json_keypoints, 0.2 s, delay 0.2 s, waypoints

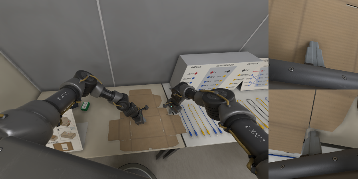R 610 -170 792, 0 0 -100, 72 69 0, 0. L 485 24 798, 17 -48 -86, -95 -32 -1, 0. Base. Camera 125 19 1543, 65 16 -74, 23 -97 0
{"right": {"points": [609.5, -170.1, 912.0, 602.6, -177.3, 792.0, 617.0, -163.4, 792.0]}, "left": {"points": [465.2, 81.3, 901.4, 476.0, 20.4, 798.1, 494.9, 26.9, 798.2]}, "base": [0.0, 0.0, 0.000]}

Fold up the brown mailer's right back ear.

{"right": {"points": [607.5, -161.9, 911.4, 600.4, -168.9, 791.4, 614.7, -155.0, 791.4]}, "left": {"points": [465.6, 81.2, 895.1, 476.0, 21.2, 791.2, 494.9, 27.7, 791.2]}, "base": [-0.3, 0.0, 0.000]}
